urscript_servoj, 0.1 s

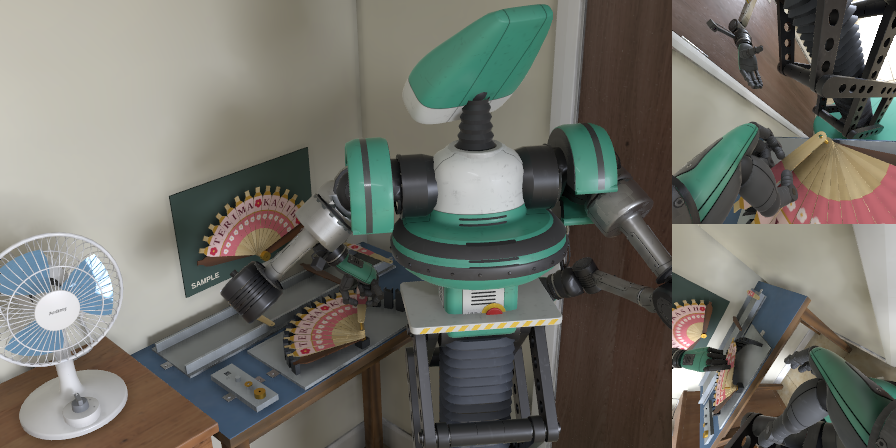R joints -55 24 5 134 80 -49 25, 180 -85 108, -17 96 -23, 85 2 -53, 96, tips 15 -12 123, 21 106 124, 4 106 125, -13 107 122, -28 104 102. L joints -16 50 -5 122 79 -78 -78, 267 214 67, 4 0 -100, 18 98 1, 8, tips 18 -30 107, 18 -62 108, 7 -44 68, -10 -41 61, -22 -40 55. Torso joints 338. Base. Camera -1293 283 1015, 91 -1 -42, -4 -100 -6
servoj([-0.9621, 0.4120, 0.0823, 2.3331, 1.3935, -0.8537, 0.4427]) # right
rq_move(0) # right
set_thumb([0.015, -0.012, 0.123]) # right
set_index([0.021, 0.106, 0.124]) # right
set_middle([0.004, 0.106, 0.125]) # right
set_ring([-0.013, 0.107, 0.122]) # right
set_little([-0.028, 0.104, 0.102]) # right
servoj([-0.2804, 0.8731, -0.0898, 2.1259, 1.3756, -1.3647, -1.3575]) # left
rq_move(233) # left
set_thumb([0.018, -0.030, 0.107]) # left
set_index([0.018, -0.062, 0.108]) # left
set_middle([0.007, -0.044, 0.068]) # left
set_ring([-0.010, -0.041, 0.061]) # left
set_little([-0.022, -0.040, 0.055]) # left
set_torso([0.338])
set_base([0.000, 0.000, 0.0000])

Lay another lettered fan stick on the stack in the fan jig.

servoj([-0.2795, 0.8688, -0.0990, 2.1168, 1.3663, -1.3581, -1.3650]) # left
rq_move(244) # left
set_thumb([0.017, -0.031, 0.105]) # left
set_index([0.018, -0.057, 0.107]) # left
set_little([-0.021, -0.040, 0.056]) # left
set_base([0.000, 0.000, -0.0001])
